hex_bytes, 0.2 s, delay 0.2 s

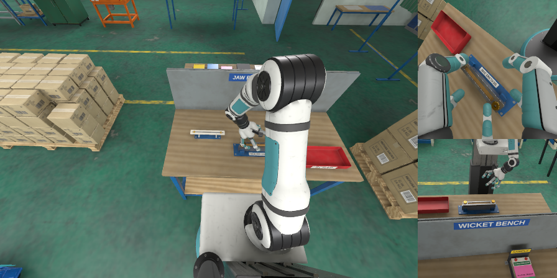R 269 709 464, 59 79 -16, -75 61 24, 99, tips 0 -63 147, 52 -17 147, 32 44 147, -32 44 147, -52 -17 147. Base. Camera 944, 0 83 56, 100 0 0

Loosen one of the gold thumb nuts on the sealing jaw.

80D85980A7AC887CB89468008498007B08278017CC7B18018357B0801850823801800800800
